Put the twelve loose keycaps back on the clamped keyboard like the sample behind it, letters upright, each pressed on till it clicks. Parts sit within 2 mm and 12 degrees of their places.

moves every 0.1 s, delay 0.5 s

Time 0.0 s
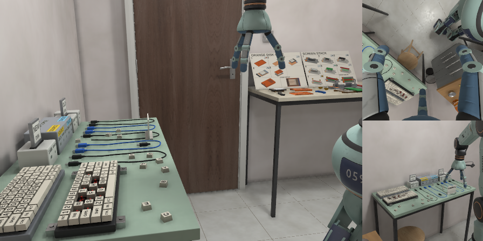C513 R554516469501600500549500413142t500418647i571541647m429541647e630422440

hold
B501499500
B503495500
B507490500
B511485500
B514480500
B516476500
B519473500
B521470500
B523466500
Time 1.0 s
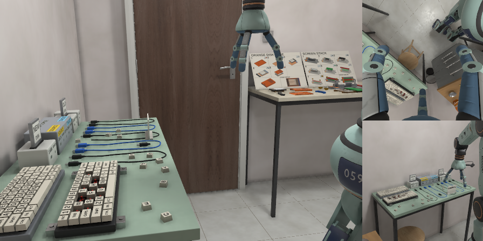C513 R552515469501600501549500413142t500418647i571541647m429541647e628422441

B524465500
B525463500
B526463500
B526463500
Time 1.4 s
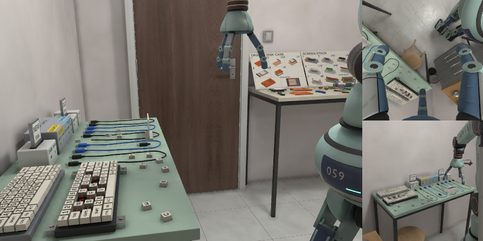C513 R541516475501600500549500413142t500418647i571541647m429541647e617422446

B526464500
B524465500
B523466500
B521469500
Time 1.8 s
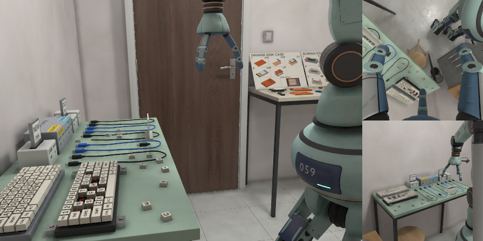C513 R525516483501600500549500413142t500418647i571541647m429541647e600422455

B519473500
B516476500
B514480499
B511485499
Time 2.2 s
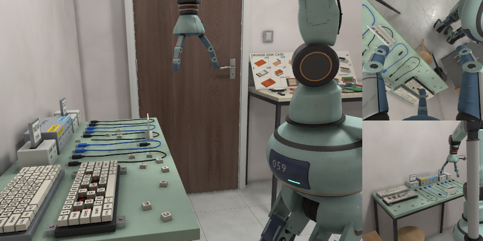C513 R507516491501600500549500413142t500418647i571541647m429541647e583422463

B507490500
B504495501
hold
hold
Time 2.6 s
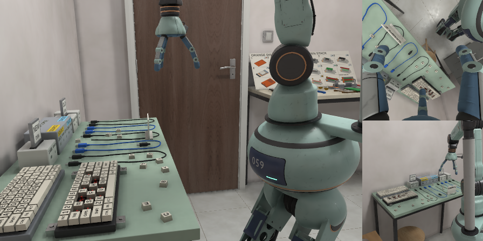C513 R494516498501600500549500413142t500418647i571541647m429541647e569422469

hold
hold
hold
hold
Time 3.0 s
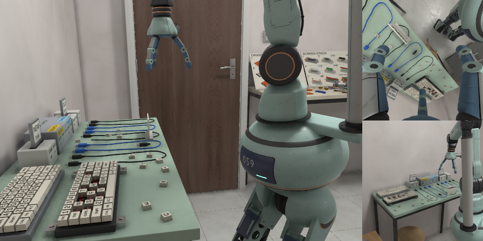C513 R488516501501600500549500413142t500418647i571541647m429541647e564422472

hold
hold
hold
hold
hold
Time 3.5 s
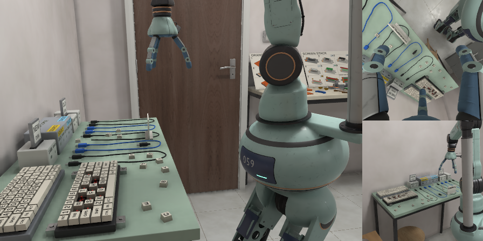C513 R489516500501600500549500413142t500418647i571541647m429541647e564422472

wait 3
R493504503
R484508506499500501500
R472515510
R462522514
R454528516
R451531517
R450534518
R451536518
